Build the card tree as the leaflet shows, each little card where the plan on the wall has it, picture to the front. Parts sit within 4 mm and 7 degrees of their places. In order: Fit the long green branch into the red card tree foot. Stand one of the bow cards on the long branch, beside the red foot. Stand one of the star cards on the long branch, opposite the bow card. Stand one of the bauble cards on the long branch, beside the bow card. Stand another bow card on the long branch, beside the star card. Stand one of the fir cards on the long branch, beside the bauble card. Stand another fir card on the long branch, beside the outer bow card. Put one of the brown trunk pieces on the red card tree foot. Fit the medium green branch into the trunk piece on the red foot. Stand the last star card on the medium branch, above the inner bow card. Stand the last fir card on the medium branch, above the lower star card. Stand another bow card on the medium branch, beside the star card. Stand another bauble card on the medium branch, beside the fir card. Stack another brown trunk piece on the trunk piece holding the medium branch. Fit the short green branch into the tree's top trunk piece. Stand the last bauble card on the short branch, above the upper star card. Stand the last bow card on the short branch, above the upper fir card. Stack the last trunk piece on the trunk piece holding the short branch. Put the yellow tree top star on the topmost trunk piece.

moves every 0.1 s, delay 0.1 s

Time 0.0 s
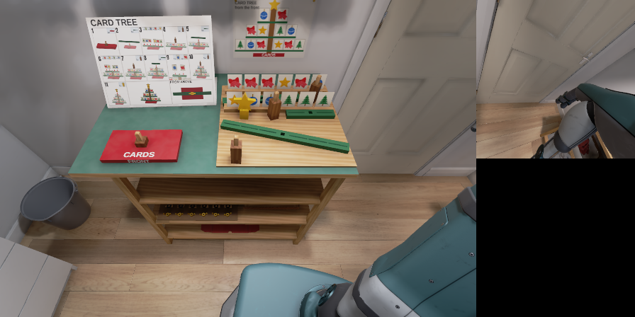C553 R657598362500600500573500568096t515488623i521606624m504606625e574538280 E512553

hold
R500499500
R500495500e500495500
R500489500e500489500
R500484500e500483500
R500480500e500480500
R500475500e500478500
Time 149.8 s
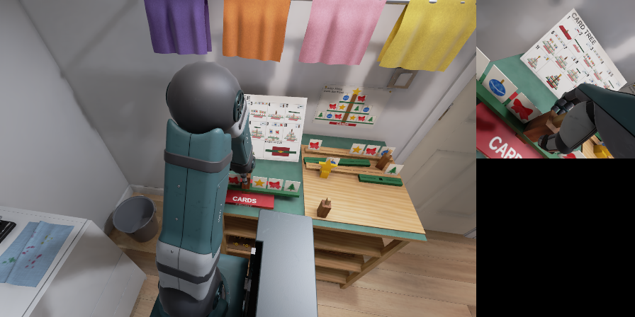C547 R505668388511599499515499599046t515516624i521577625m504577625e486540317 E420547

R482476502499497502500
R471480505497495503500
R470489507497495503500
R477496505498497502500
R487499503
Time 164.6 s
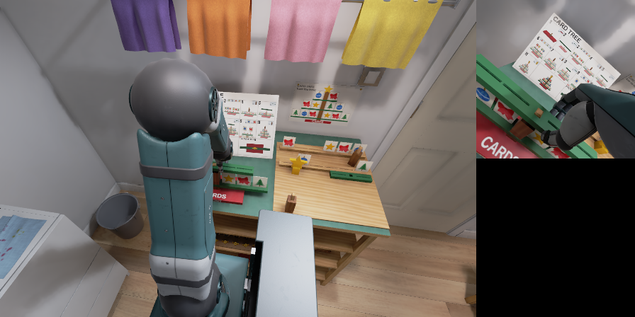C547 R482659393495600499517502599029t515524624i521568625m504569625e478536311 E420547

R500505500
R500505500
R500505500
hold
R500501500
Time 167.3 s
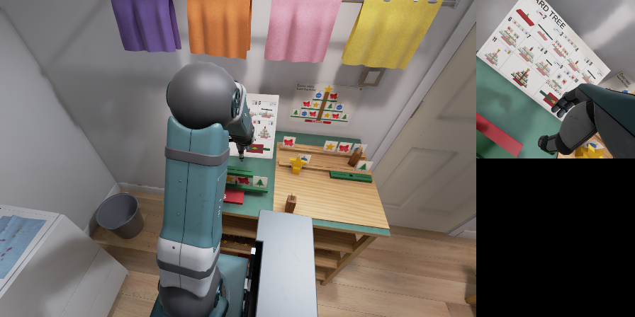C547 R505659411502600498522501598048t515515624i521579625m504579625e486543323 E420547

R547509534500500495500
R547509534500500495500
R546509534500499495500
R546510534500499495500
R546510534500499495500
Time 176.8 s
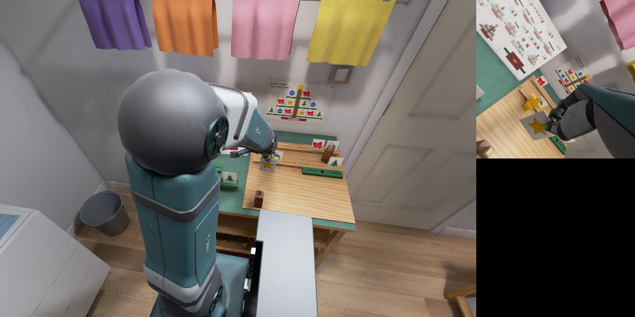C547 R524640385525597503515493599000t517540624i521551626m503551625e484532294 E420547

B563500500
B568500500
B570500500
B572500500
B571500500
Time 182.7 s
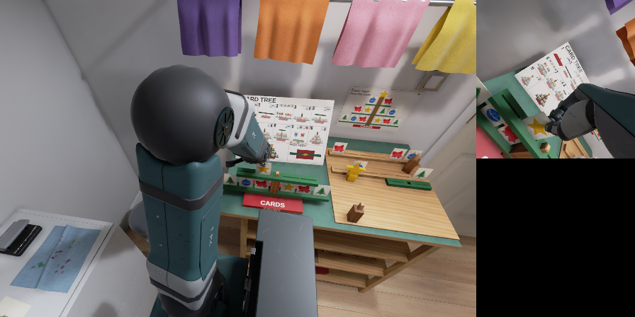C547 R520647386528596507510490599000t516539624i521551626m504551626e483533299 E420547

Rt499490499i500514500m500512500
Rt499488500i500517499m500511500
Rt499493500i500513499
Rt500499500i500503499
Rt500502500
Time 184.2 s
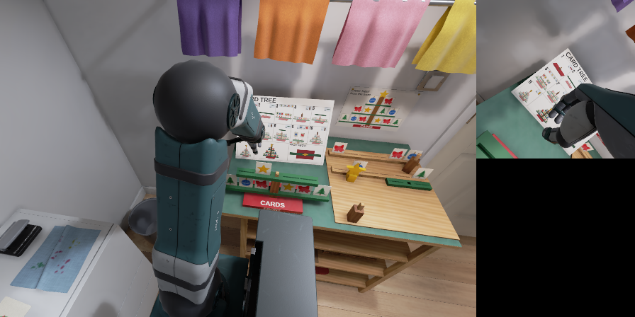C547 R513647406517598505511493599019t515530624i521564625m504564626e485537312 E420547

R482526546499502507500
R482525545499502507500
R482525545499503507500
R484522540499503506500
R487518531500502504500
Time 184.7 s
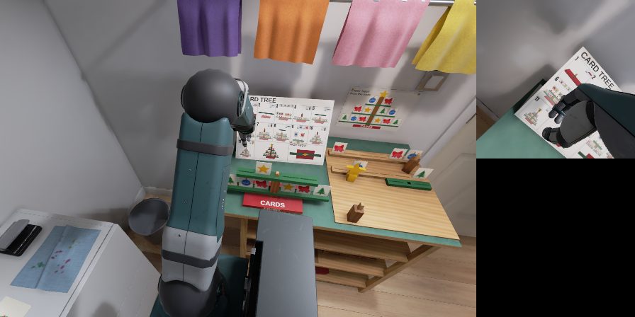C547 R504660429504600501516498599019t515530624i521564625m504564626e487551334 E420547

R492511520500501503500
R496505509
hold
R499500499501500500500
hold
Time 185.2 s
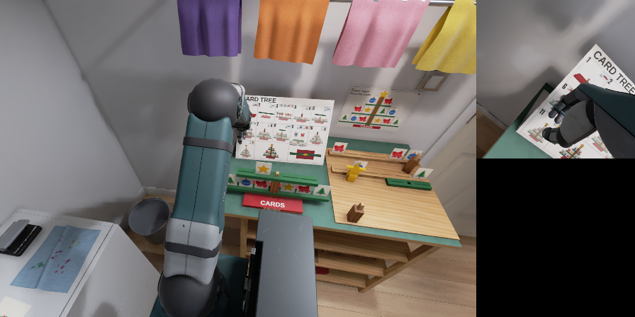C547 R500666438500600500518500598019t515530624i521564625m504564626e486558342 E420547

hold
B499500500
B495500500
B489500500
B483500500
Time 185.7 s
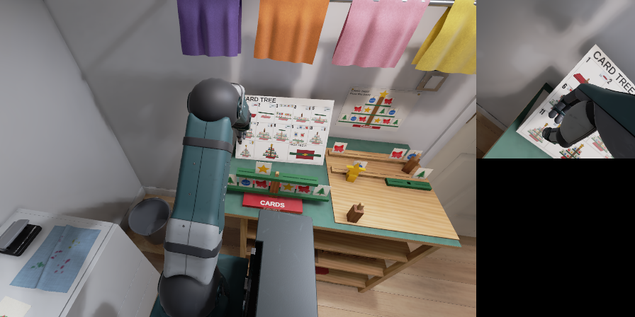C547 R500666438500600500518500598019t515530624i521564625m504564626e487558341 E420547

B477500501
B471500501
B465500501
B460500501
B455500501
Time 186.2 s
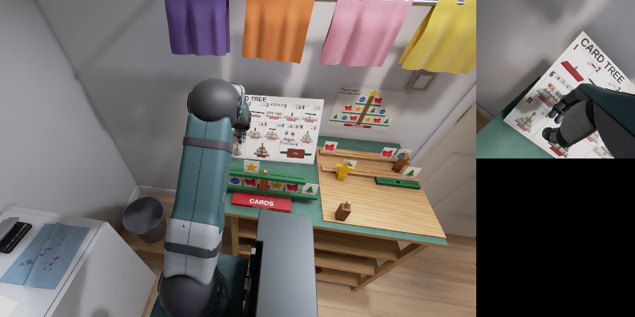C547 R500666438500600500518500598019t515530624i521564625m504564626e486558341 E420547

B451500501
B446500501
B442500501
B438500501
B435500502
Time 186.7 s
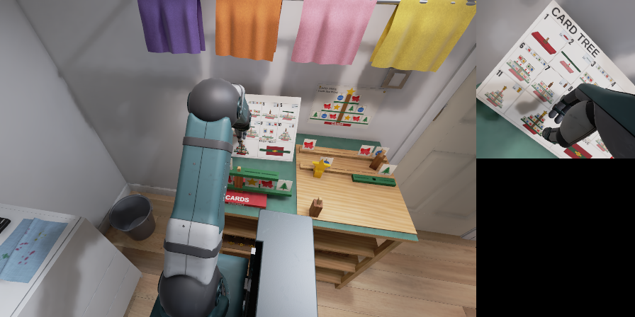C547 R500666438500600500518500598019t515530624i521564625m504564626e487558341 E420547

B431500502
B428500502
B427500502
B425500502
B424500502
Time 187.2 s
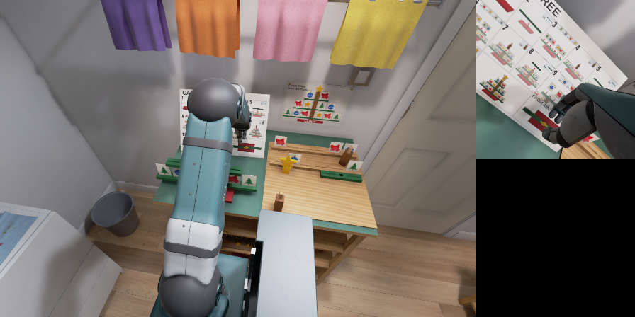C547 R500666438500600500518500598019t515530624i521564625m504564626e490558341 E420547

B423500501
B423500502
B424500502
B424500502
B425500501
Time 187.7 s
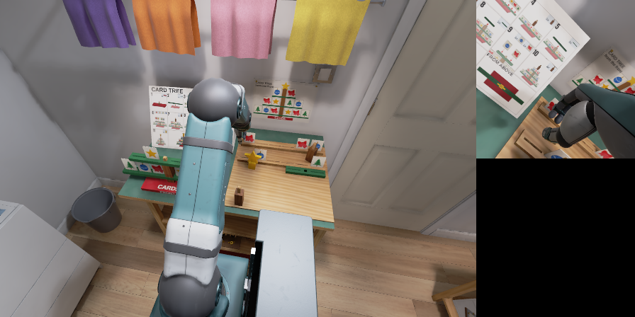C547 R500666438500600500518500598019t515530624i521564625m504564626e490558341 E420547

B426500502
B429500502
B431500502
B434500501
B438500501
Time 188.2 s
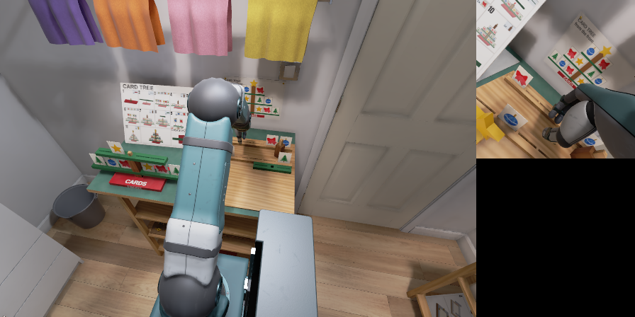C547 R500666438500600500518500598019t515530624i521564625m504564626e490558341 E420547

B441500501
B445500501
B450500501
B455500501
B460500501
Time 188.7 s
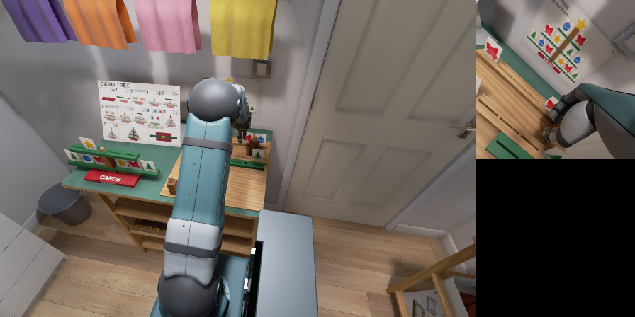C547 R500666438500600500518500598019t515530624i521564625m504564626e486558342 E420547

B465500501
B471500501
B476500501
B482500500
B488500500
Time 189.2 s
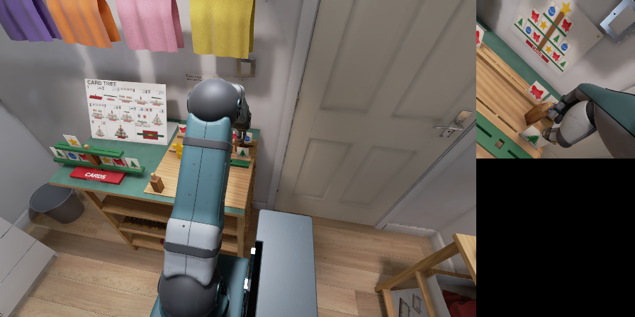C547 R500666438500600500518500598019t515530624i521564625m504564626e487558341 E420547

hold
hold
hold
hold
hold
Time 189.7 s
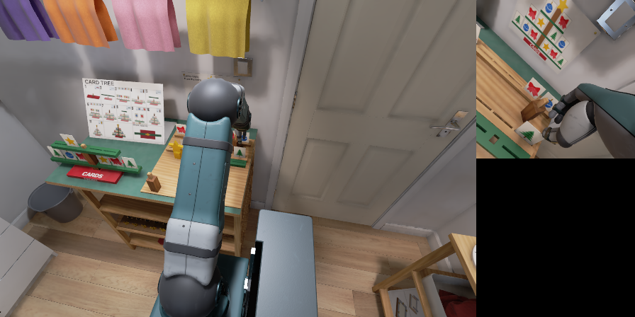C547 R500666438500600500518500598019t515530624i521564625m504564626e486558341 E420547

hold
hold
R500510499
R501521497500501500500
R501529497
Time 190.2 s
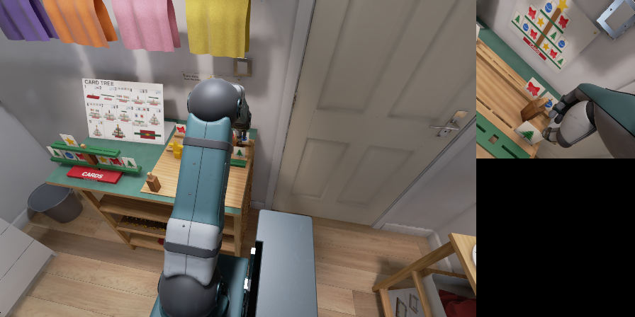C547 R500667438500600500518500598019t515530624i521564625m504564626e486558342 E420547

R501531498500501500500
R501526499
R500518499
R500509500
R500503500500500500500
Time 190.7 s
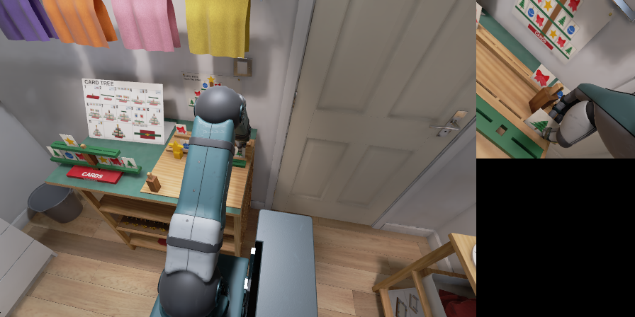C547 R500681437500600500519500598019t515530624i521564625m504564626e487565347 E420547

R500500500
hold
Rt500504500i500495500m500494500
hold
Rt500504500i500495500m500494500
Rt500504500i500495500m500494500
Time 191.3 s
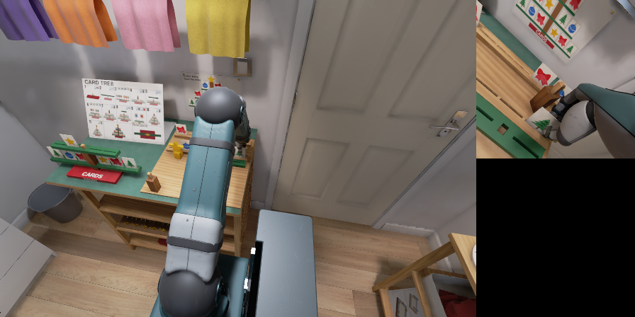C547 R500681437499600500519500598012t515533624i521560625m504559626e488566348 E420547

Rt500504500i500495500m500494500
Rt500504500i500495500m500494500
Rt500504500i500494500
Rt500504500
Rt500501500i500498499m501498499
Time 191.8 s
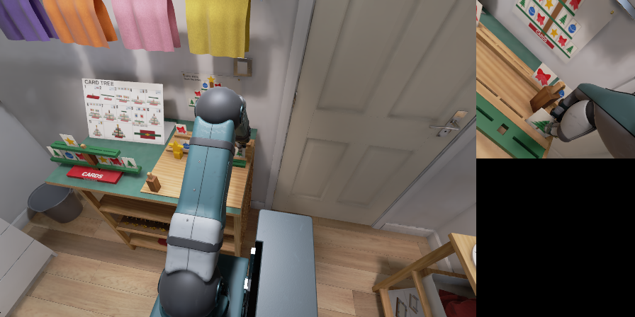C547 R500681437499600500519500598000t515538625i521553626m504552626e488565348 E420547

Rt500506498i500496498m501496498
Rt501512495i499493496m501494497
Rt501515494i499491496m500494497
R500498499
R499489497t501514495m500493497
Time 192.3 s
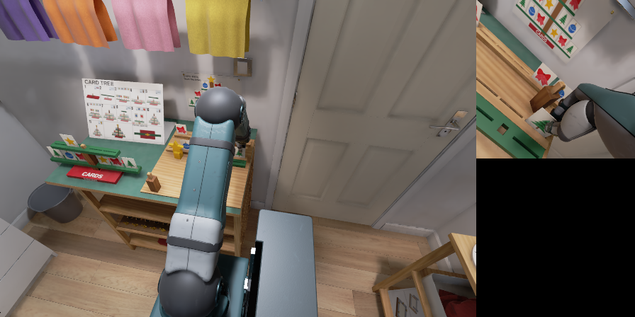C547 R500681437500600500519500598000t515539624i521551625m504551626e488566348 E420547

R498478492
R494470481501500500500
R491467469
R489467463501499500500
R489468461502499500500
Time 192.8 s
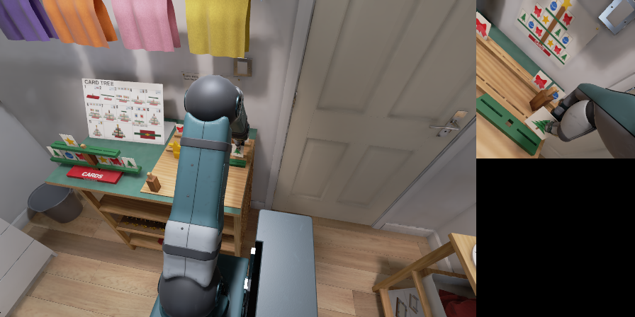C547 R498668428500600502519498598000t515539624i521551625m504550625e486555339 E420547

R488469461
R488469461501499500500
R488469461
R489469460501499500500
R489470461501498500500
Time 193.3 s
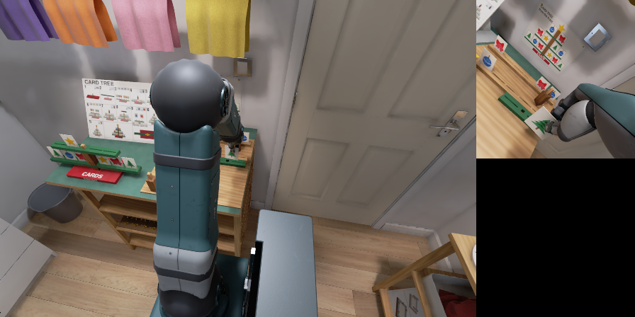C547 R492654410500600505517495598000t515539624i521551625m504550625e481539317 E420547

R489471463
R491476470500499500500
R493483478500499500500
R496491489
R498497496
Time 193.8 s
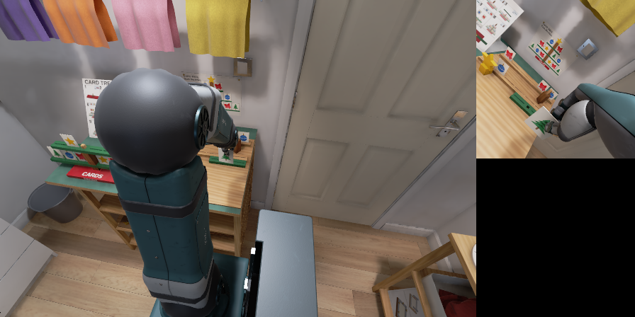C547 R487640392501600507515493599000t515539624i521551625m504550625e477532295 E420547

hold
hold
hold
B504500500
B511500500
B520500499
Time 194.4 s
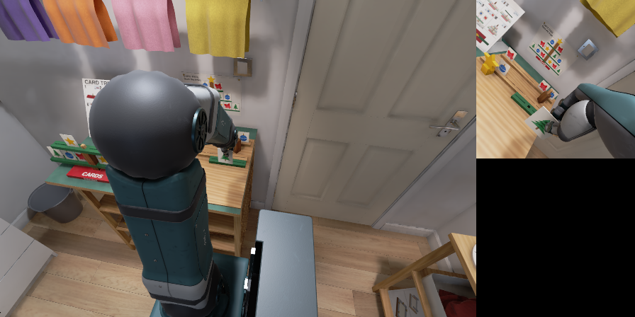C547 R487640392500600507515493599000t515539624i521551625m504550625e476531293 E420547

B529500499
B537500499
B544500498
B550500498
B557500498
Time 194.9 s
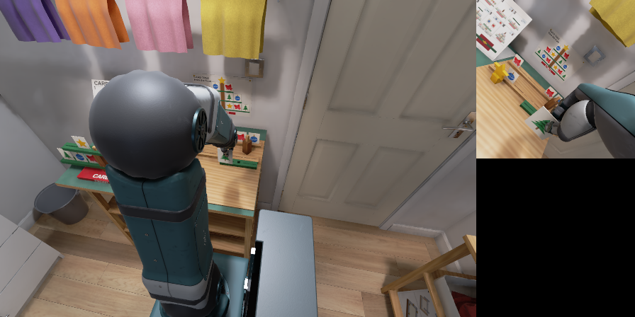C547 R487640392500600507515493599000t515539624i521551625m504550625e476531293 E420547

B562500498
B566500497
B569500497
B572500497
B574500498
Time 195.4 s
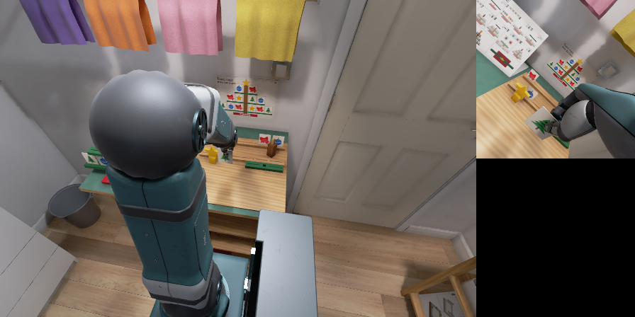C547 R487640392500600507515493599000t515539624i521551625m504550625e476531293 E420547

B574500498
B573500498
B571500497
R501500500 B569500497
B565500497
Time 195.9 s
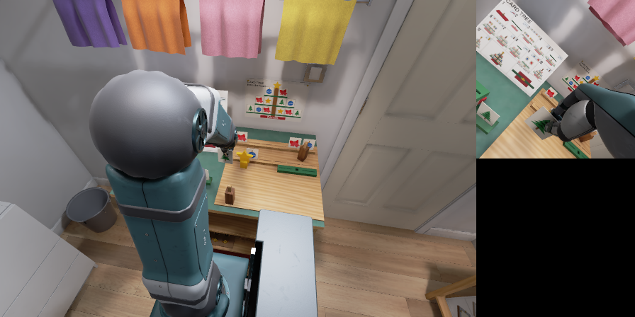C547 R487640392500600507515493599000t515539624i521551625m504550625e477531293 E420547

Rt502515494i499492497 B560500498
B555500498
B550500498
B543500499
B535500499
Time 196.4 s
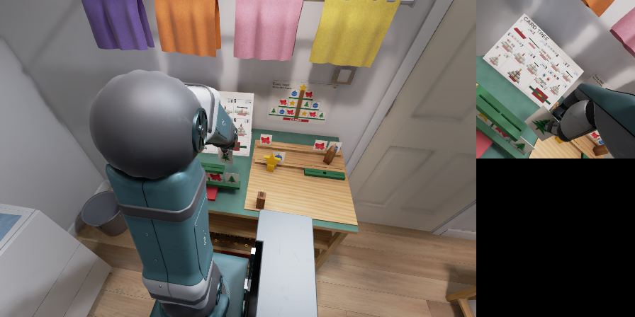C547 R487640392501600507515493599000t516540624i520551625m504549625e477531293 E420547

B527500499
B518500499
B510500500
hold
hold
